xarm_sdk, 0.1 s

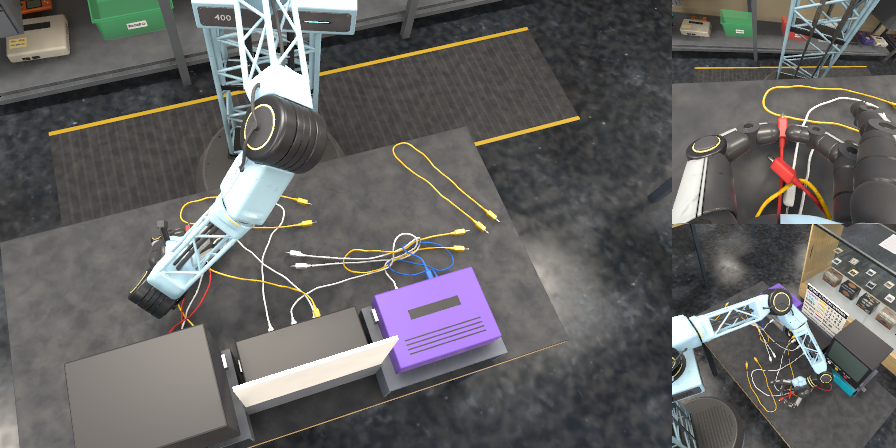R 532 -158 46, -78 5 -62, -6 99 16, 6, tips 0 -18 158, 30 95 176, 0 12 160, -30 99 175. Base. Camera 1095 138 1374, -41 5 -91, 0 100 6
arm.set_servo_cartesian([531.8, -158.2, 46.1, 166.0, -50.0, -165.9])
arm.set_gripper_position(34)
arm.move_thumb(0.0, -17.6, 157.9)
arm.move_index(30.3, 94.9, 176.3)
arm.move_middle(0.0, 11.8, 160.4)
arm.move_ring(-30.3, 99.1, 174.6)
base.move(0.0, 0.0, 0.0)

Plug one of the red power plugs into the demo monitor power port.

arm.set_servo_cartesian([531.9, -158.2, 45.9, 165.9, -50.0, -166.0])
arm.set_gripper_position(0)
arm.move_thumb(0.0, -6.3, 151.6)
arm.move_index(30.3, 94.2, 175.5)
arm.move_middle(0.0, -6.7, 149.2)
arm.move_ring(-30.3, 94.7, 175.7)
base.move(0.2, 0.0, 0.0)
